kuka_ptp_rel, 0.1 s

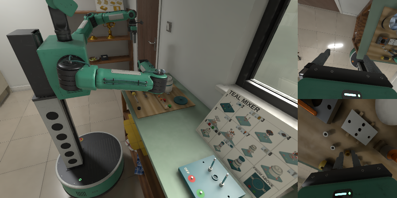R joints 82 14 -96 99 81 -83 40, 511 36 32, -1 0 -100, 71 -70 0, 26. L joints 133 65 -120 95 108 -98 27, 553 459 313, 0 0 -100, 0 -100 0, 110. Torso joints 602. Base. Camera 183 -943 647, 30 77 -57, 94 -35 3

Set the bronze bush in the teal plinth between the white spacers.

; hold
